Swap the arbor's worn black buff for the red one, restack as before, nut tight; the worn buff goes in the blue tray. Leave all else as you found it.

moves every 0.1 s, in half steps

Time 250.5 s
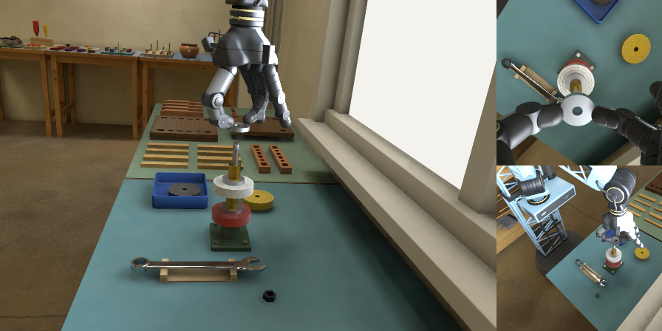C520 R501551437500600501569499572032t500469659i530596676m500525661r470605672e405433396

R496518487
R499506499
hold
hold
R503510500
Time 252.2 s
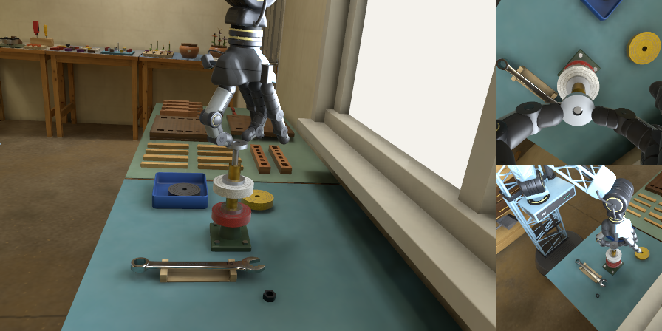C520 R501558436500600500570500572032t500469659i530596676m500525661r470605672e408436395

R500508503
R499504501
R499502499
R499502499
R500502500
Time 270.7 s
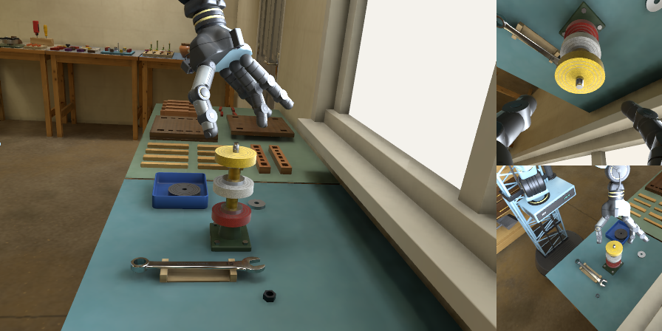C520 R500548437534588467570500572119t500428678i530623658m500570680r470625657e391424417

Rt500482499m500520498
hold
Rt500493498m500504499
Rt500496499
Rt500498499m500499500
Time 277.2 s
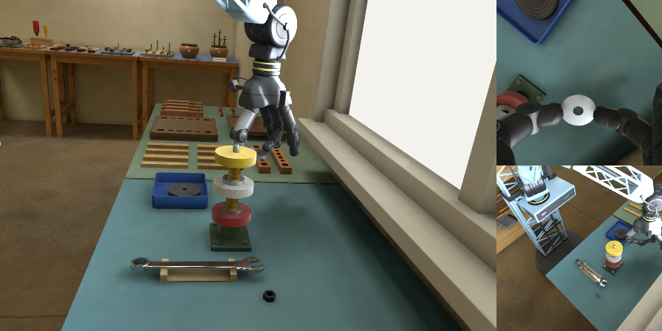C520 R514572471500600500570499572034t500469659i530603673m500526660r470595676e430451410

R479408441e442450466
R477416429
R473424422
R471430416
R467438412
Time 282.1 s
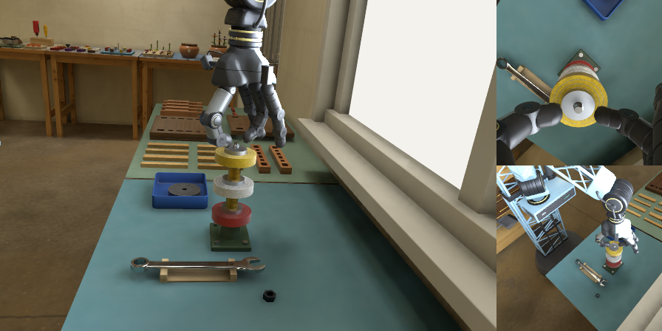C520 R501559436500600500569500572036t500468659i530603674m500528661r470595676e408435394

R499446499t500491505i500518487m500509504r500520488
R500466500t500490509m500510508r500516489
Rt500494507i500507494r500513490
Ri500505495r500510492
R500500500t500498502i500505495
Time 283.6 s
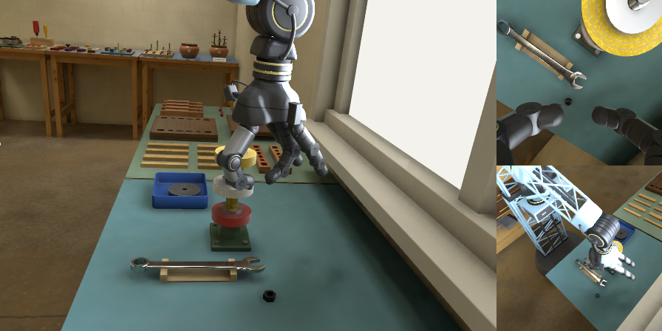C520 R513569407499600500577500564031t500471657i530625657m500525660r470625657e415445382

R531572418499508499500t500503501m500499500e534546457
R527584431499508499500
R523594445499506499500
R515594465499504499500
R508584482
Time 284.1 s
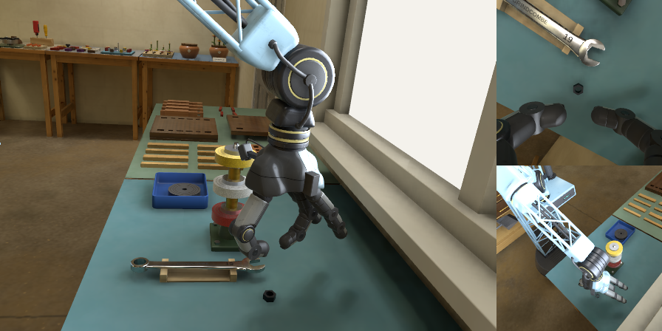C520 R519591391499600500581501559028t500473658i530625657m500524660r470625657e425458374

R502558493
R499528499
hold
hold
hold
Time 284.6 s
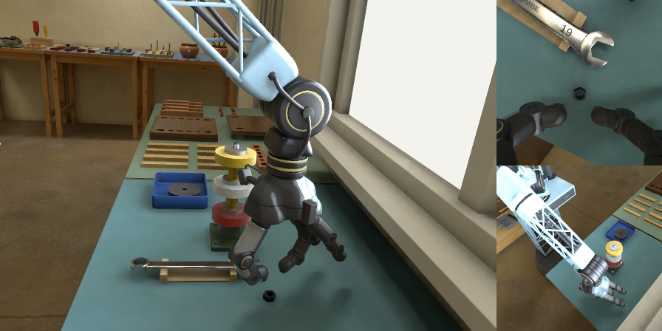C520 R519598390500600500581500559028t500473658i530625657m500524660r470625657e428461373

hold
R501498501
hold
R500500503
hold
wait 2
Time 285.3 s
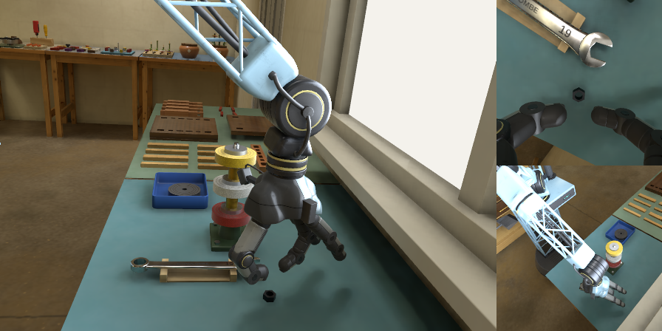C520 R519598390500600500581500559028t500473658i530625657m500524660r470625657e428461373

R500520500
R500542500500498500500
R500550500
R500538500e512522489
R500528500e508518491
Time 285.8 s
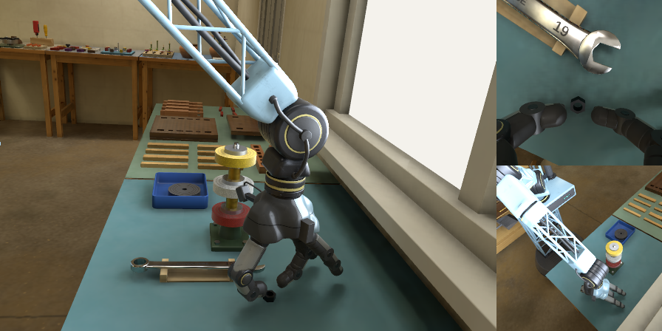C520 R519607390500600500580500560028t500473658i530625657m500524660r470625657e431465373

R499524499e507514493
Re504506499
R499502501
hold
hold
hold
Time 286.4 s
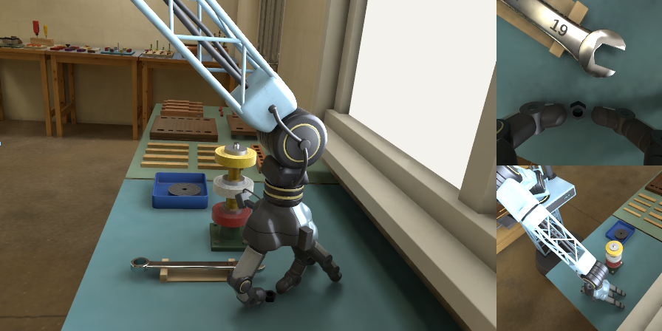C520 R519609390500600500580500560028t500473658i530625657m500524660r470625657e432467372

Rt500502500m500496500
Rt500504500m500495500
Rm500495500
Rt500504500m500495500
Rt500504500m500495500
Rm500495500
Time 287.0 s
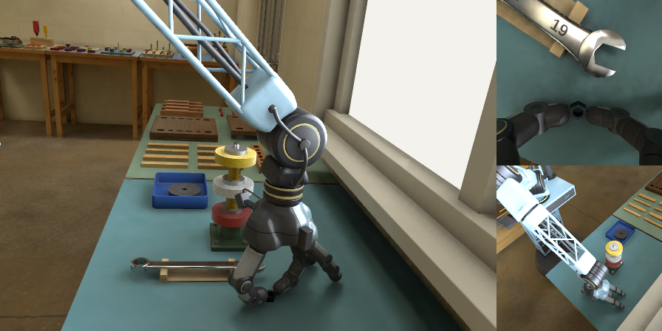C520 R519609390500600500580500560017t500478658i530625657m500517660r470625657e432467372

Rt500504500m500495500
Rt500500499m500498499
Rt500502498i500497502m500495497r500496504
Ri500495504r500494505
R500494500t500504498i500493505m500494497r500493506
R500484500i500493505r500494505
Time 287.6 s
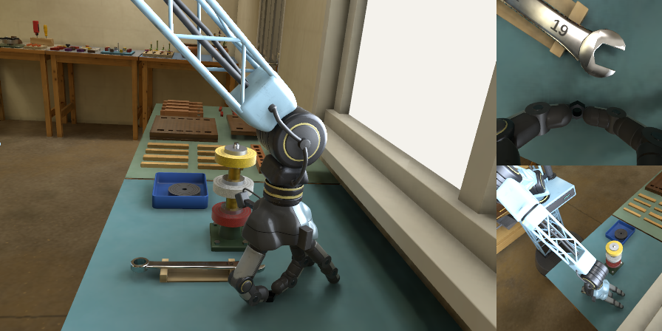C520 R519609390500600500580500560012t500479658i530620661m500514659r470620661e432467372

R500462500i500494505r500493505
R500438500501498499500t500504498i500495504m500494498r500493505
R500412503501494499500t500505498i500495504r500494504
R497394505500490500500i500492505m500493497r500493504
R497382511500484500500t500506497i500492505m500491496r500493504
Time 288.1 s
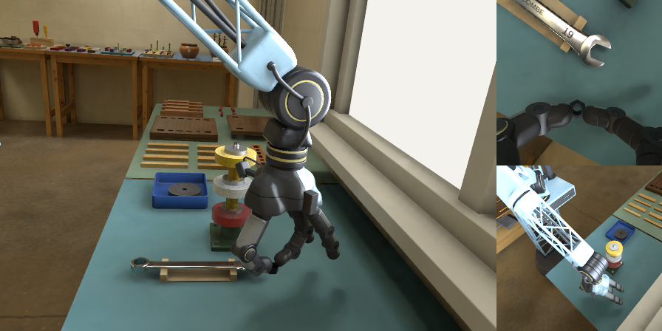C520 R519592391501600500578500563011t500479658i530611667m500514660r470611668e425458373

R493378517501476501500t500507497i500492505m500490495r500493505
R492382521500462503500i500493504m500489495r500494504e456460502
R488384529500450503500t500508496i500493504m500488494r500493504e459464499
R485392540500434500500i500494503r500495502e460468498
R480400550500418500500i500494503m500488493r500495502
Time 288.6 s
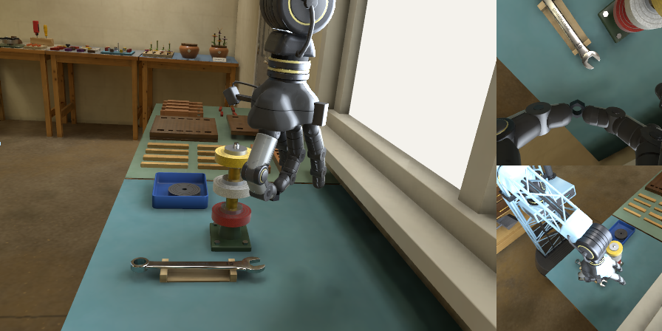C520 R517565396500600500556500583011t500480658i530601673m500514661r470601673e413447374

R478418557501404501500i500495502r500495502
R478436560501400501500
R477454561501398501500e488500484
R475468562500398500500e495506480
R477480561500400500500e503512479
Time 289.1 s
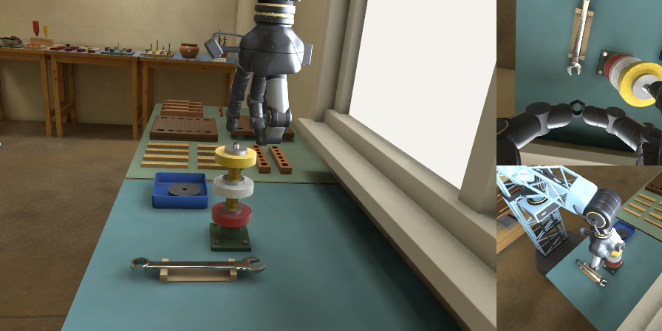C520 R511547412500600500467500594011t500480658i530595676m500514661r470596675e408444371

R477490561501400501500e508516479
R477496561501400501500e513522478
R475500560500400500500i500499501r500499501e515526478
R475502560500400500500
R477502561500400500500
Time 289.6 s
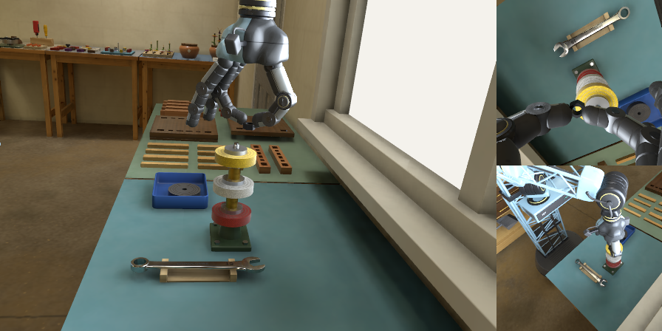C520 R505546427500600500406500535011t500480658i530595676m500514661r470595676e411449366

R479512554501412501500
R484530542501432501500
R490534525501460501500
R497522511501482499500
hold
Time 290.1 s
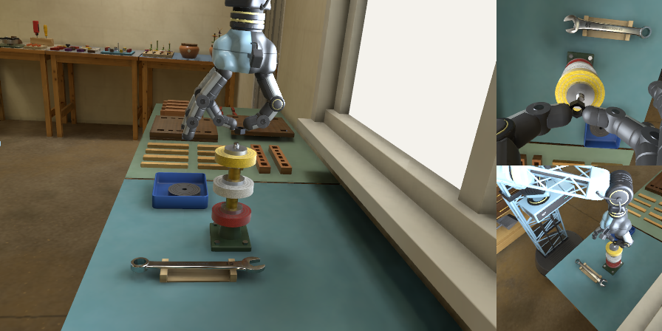C520 R501552436500600500401500484011t500480658i530595676m500514661r470595676e416455364

hold
hold
hold
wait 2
R499500499
hold
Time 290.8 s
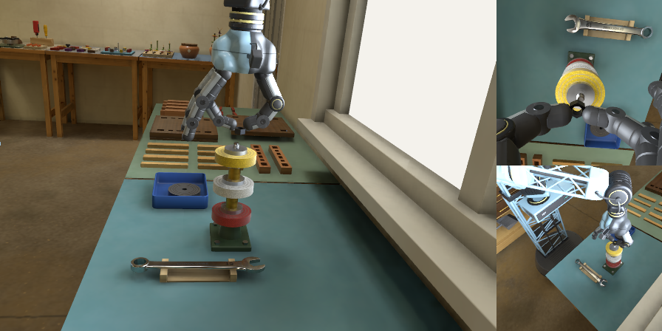C520 R501552436500600500401500484011t500480658i530595676m500514661r470595676e416455363

hold
hold
R497512500
R496522501499500501500e509510495
R496526501
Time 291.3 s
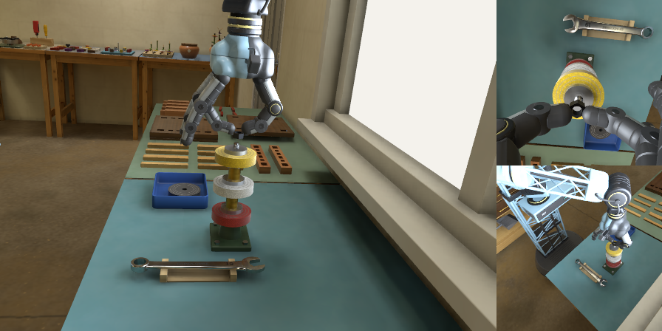C520 R501554436500600500401500484011t500480658i530595676m500514661r470595676e416456363

R499520501
R499514499
R499510499
hold
hold
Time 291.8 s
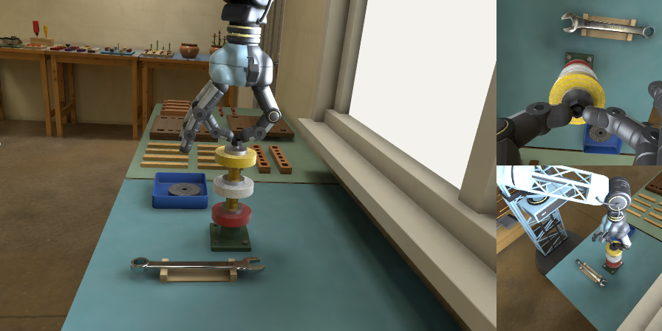C520 R500557436500600500401500484011t500480658i530595676m500514661r470595676e418457362

hold
hold
R501500501500538500500
R501500501500578500500
R503500503500600500500e484458542
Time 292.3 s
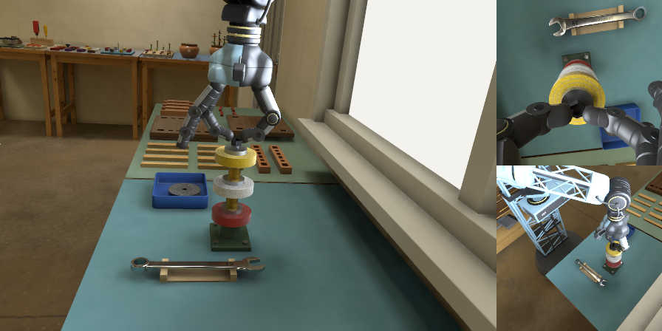C520 R500557436500600500402500517011t500480658i530595676m500514661r470595676e416454366

R503500503500600500500
R503500503500600500500
R503500503500600500500
R504500502500600500500e486468547
R504500502500600500500
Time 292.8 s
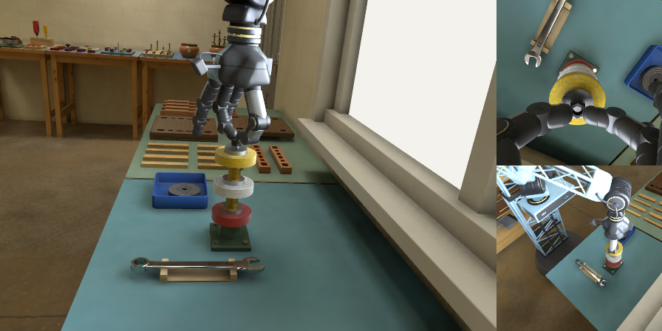C520 R501557437500600500450499587011t500480658i530595676m500514661r470595676e412444377

R504500502499600501500
R506500500499598501500e490476546
R506500500499598499500
R504502499499600499500
R504500499500600500500e492482542
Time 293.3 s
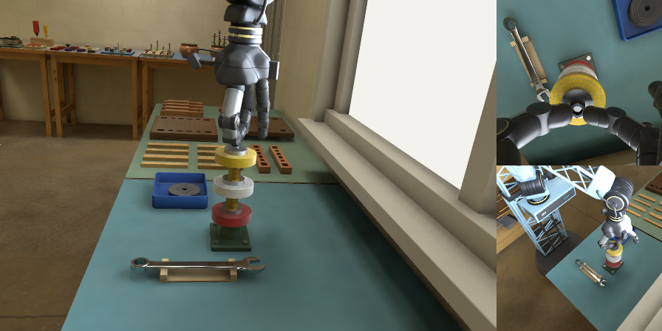C520 R501557437500600500534500594011t500480658i530595676m500514660r470595676e409438389

R504500499500598500500
R504502499500598500500
R503502497499600501500
R503502497500600500500e495488534
R503502497499598499500
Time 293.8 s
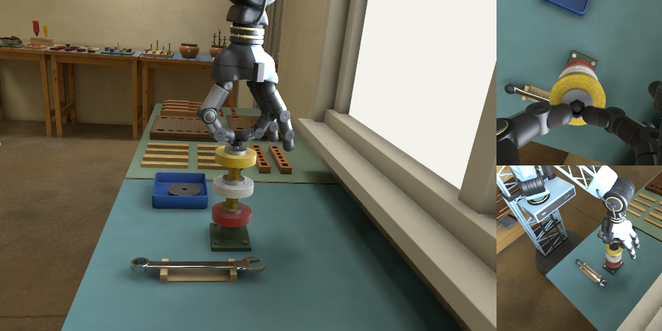C520 R502557436500600501594500535011t500479658i530595676m500514660r470595676e407434399

R502502496499598499500
R502502496499600501500
R500502497499600501500
R500502497500600500500e494494529
R500502497499598499500
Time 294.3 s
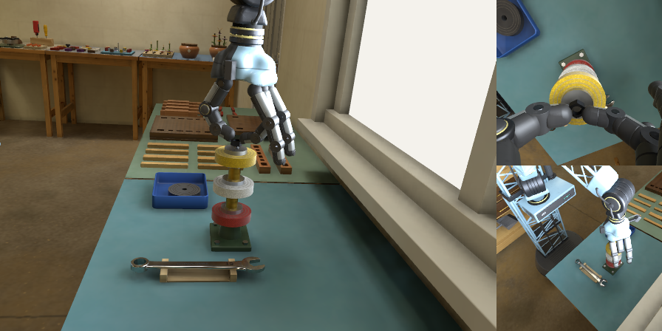C520 R502557436500600501587501451011t500479658i530595676m500514660r470595676e405432408

R500502497499598499500
R499502499499598501500
R499502499499600501500
R499502499499600501500e496496525
R499502499497598500500
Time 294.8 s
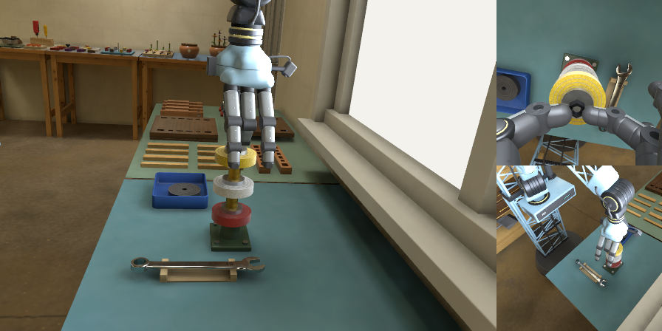C520 R501557435500600500519501402011t500479658i530595676m500514660r470595676e404430415

R499502499497596500500
R499502501500596500500
R499502501500594500500
R499502501499594501500
R499502501499594501500e499500523
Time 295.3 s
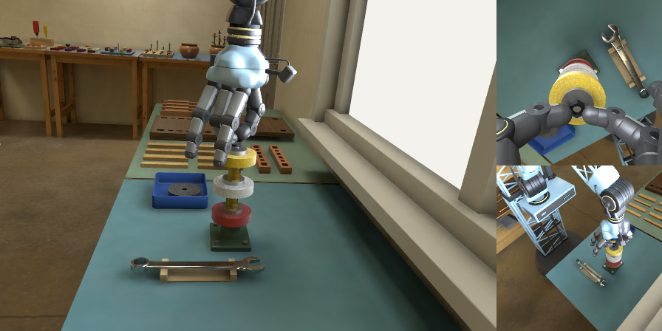C520 R501557436500600500440500420011t500479658i530595676m500514660r470595676e402429422

R499502501499594501500
R500502500499582501500
R501502501499568501500
R501502501500556500500
R500502500500550500500
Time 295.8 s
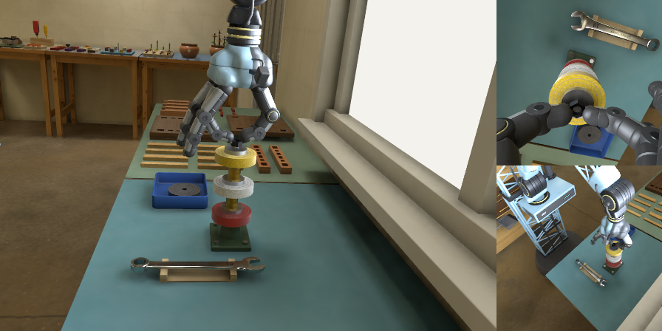C520 R500557436500600501404500471011t500480658i530595676m500514660r470595676e402429427

R500502500500532500500
Re501500513
hold
hold
hold
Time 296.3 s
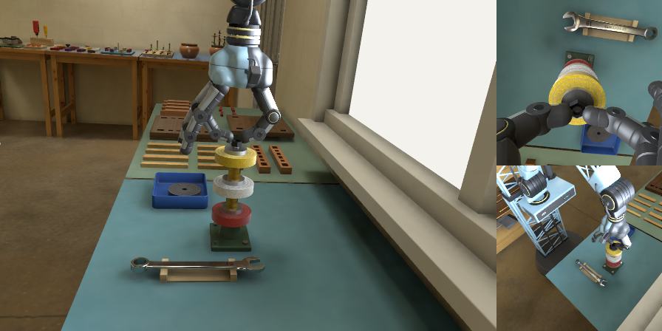C520 R500557436500600501402500481011t500480658i530595676m500514660r470595676e401429430

R503504500500498500500t500504498m500493497
R506504500499496501500t500501500m500499500
R506504500500494500500t500499500m500501500
R504506499500494500500
R501504499500494500500t500497500m500501500
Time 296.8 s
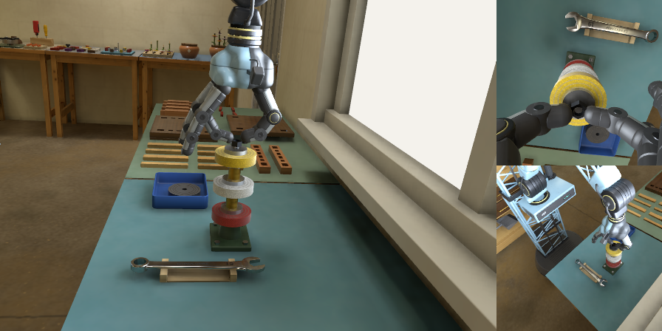C520 R501558436500600500402500478013t500479658i530595676m500516660r470595676e402429429

R503504500500488500500t500497500
R503502500500460500500t500495500i500502499m500505500r500502499
R500502500500428500500t500497500i500516492m500506500r500515492
R500502500500408500500t500499500i500519489m500506500r500517491
R500500500501404499500t500501500i500518489m500502500r500516490
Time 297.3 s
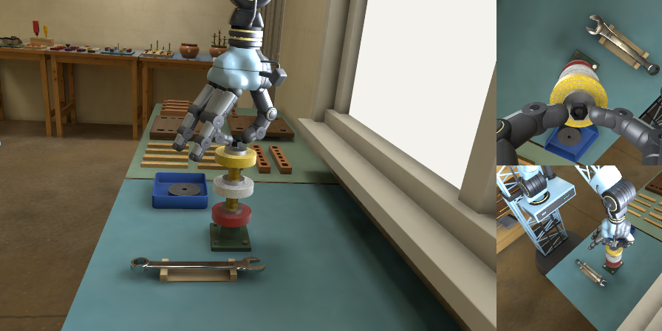C520 R501558436500600500426499433024t500476658i530609669m500522660r470609669e403430427

R500498500503406500500i500513491r500515489
R500500500501406501500i500512490m500498500r500513490e503502468
R500500500500404500500i500509493r500510492
R500500500501402499500m500499500r500506495
R499498501501402499500i500503497
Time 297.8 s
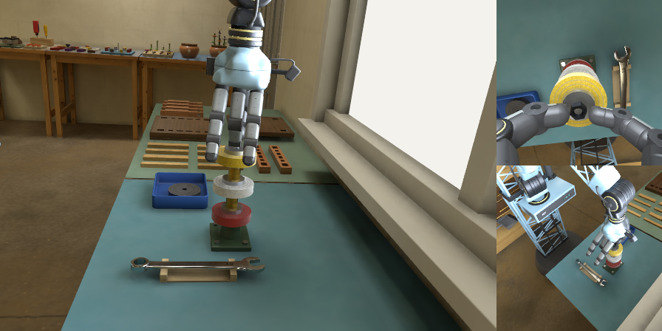C520 R501558436500600500500500400021t500477658i530624658m500521660r470624658e403430420

R499500501501402501500
R500500500501402501500
R501500499503402500500
R501498499501402499500e505504466
R500500500501402499500
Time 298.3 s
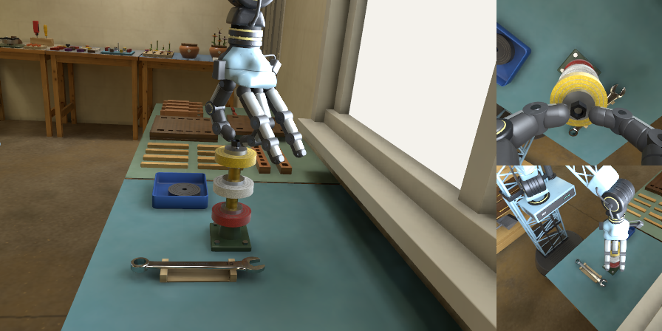C520 R501558436500600500570500429021t500477658i530624657m500521660r470625657e404431413

R500500500500402500500
R500500500500402500500
R499500501500402500500
R499500499501402501500e506508462
R499500499501402501500
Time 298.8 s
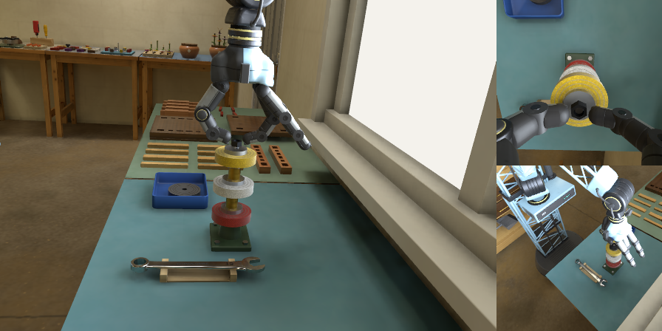C520 R501558436500600500600500508021t500477658i530624657m500521660r470625657e406432405

R501500499501402501500
R500500503501402499500
R501500501501402499500e507512459
R499498499500402500500
R500500497500402500500
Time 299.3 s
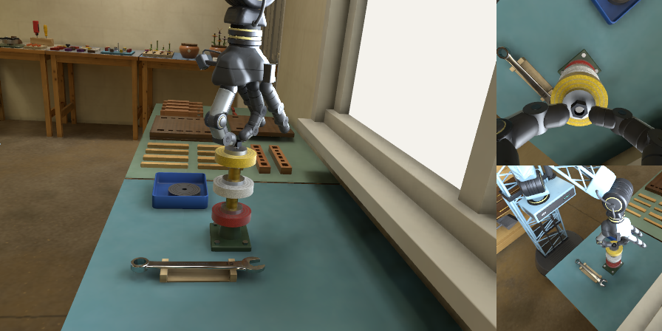C520 R501558436500600500552500586021t500477658i530624657m500521660r470625657e408435396

R500500500500402500500
R500500500501402501500e512522454
R500500500501402501500
R501500499500402500500
R500500500501402499500
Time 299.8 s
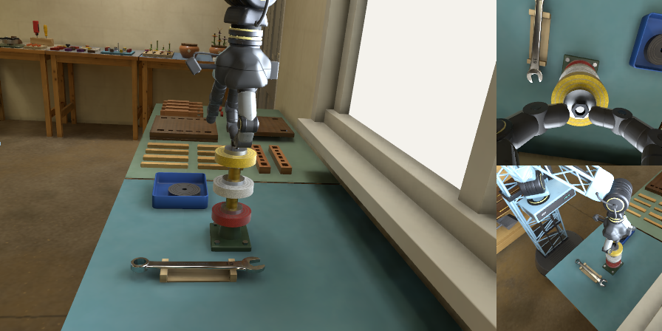C520 R501558436500600500468500595021t500477658i530624657m500521660r470625657e410440385

R500500500500402500500e515530451
R500502497500402500500
R500500500500402500500
R499500501500402500500
R501500501500402500500
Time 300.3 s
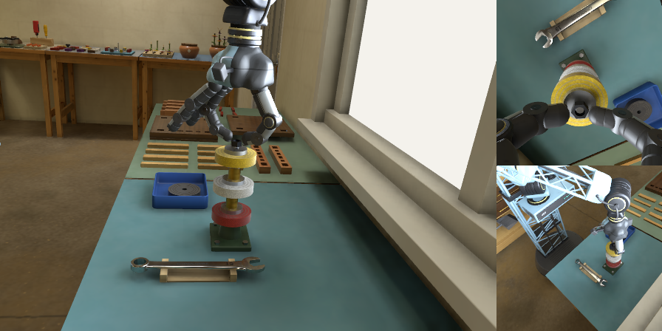C520 R501558436500600500407500537021t500477658i530624657m500521660r470625657e414447373

R500500500501402501500e520544450
R500500500500404500500
R501500499500430500500
R500500500500466500500
hold
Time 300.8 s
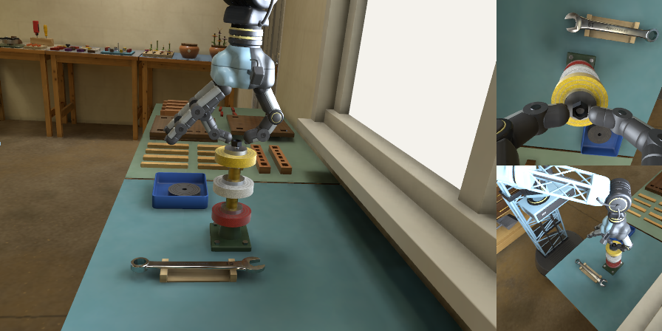C520 R501558436500600500402500480021t500477658i530624657m500521660r470625657e417456365

hold
hold
R500500500500504500500t500502500m500497500
R500500500500506500500t500505500m500495500
R500500500500506500500m500495500
R500500500500512500500t500505500m500496500
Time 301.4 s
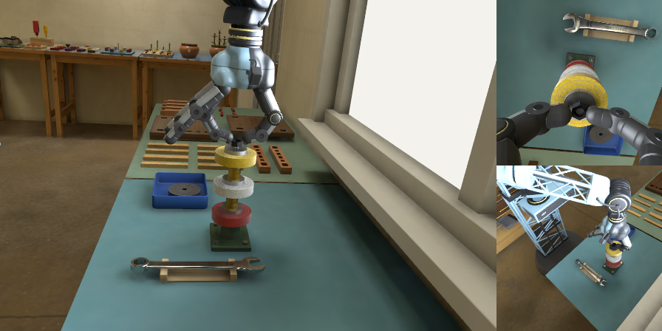C520 R501558436500600500401500483015t500480658i530624657m500518660r470625657e417455365

R500500500500544500500t500500499i500499501m500498499r500499501
R501500501500576500500t500500498i500497503m500496497r500496504
R500500503500596500500i500495504r500494505e485464540
R501500501500600500500t500502499i500494505m500493497
R501500499500600500500t500503499i500492506m500492497r500495504
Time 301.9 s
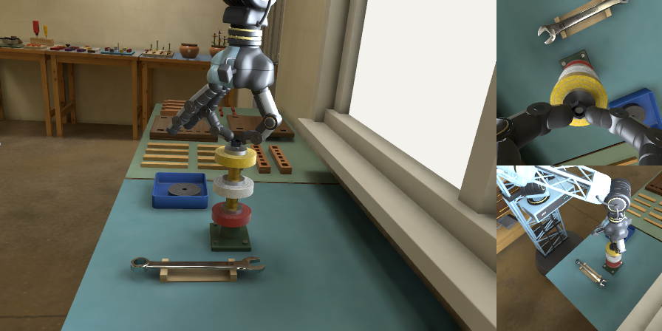C520 R501558436500600500410500544013t500481657i530620660m500517660r470617663e414448373

R501500499500598500500i500493505r500498501
R501502499499598501500i500493505m500491496r500499500
R501502499499598501500t500504498i500493505m500491496r500500499e489474545
R501502499500600500500t500505498i500493504m500490495r500501499
R500502497500600500500i500492505m500490495r500502499
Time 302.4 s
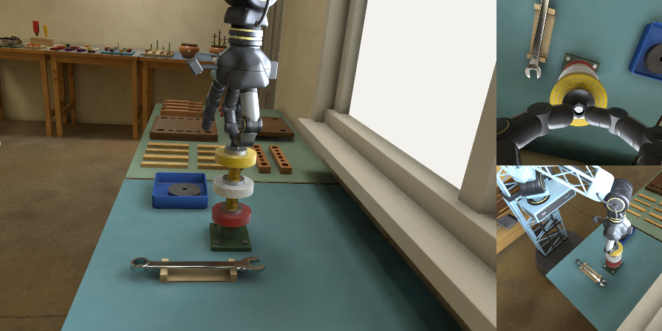C520 R501558436500600500475500597012t500481657i530610668m500516660r470608670e410440385

R500502497499598501500i500492505m500489495r500501499
R499502499499598501500i500494504m500490495r500501499e491482541
R499502499500598500500i500493504m500490496
R499502499499598499500i500492504r500496503
R500502500497598500500m500491496r500494503
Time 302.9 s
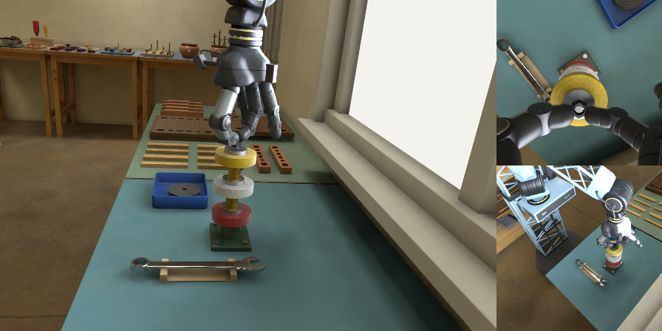C520 R501558436500600500557500582012t500481657i530599674m500516660r470609670e408435396

R500502500499598501500t500504498r500496503
R500502500500598500500i500498501r500499500e494490529
R500502500500598500500m500492497r500498501
R500502500500600500500m500493497r500502498
R500502500500600500500t500504498
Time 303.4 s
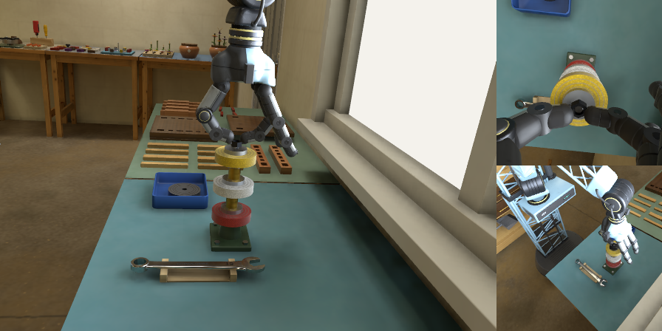C520 R501558436499600500600501509012t500481658i530595676m500516660r470599676e406432404

R500502500499598499500
R500502500497598500500t500504498
R500502500499598501500
R501504501500598500500e499498525
R501502501499598499500
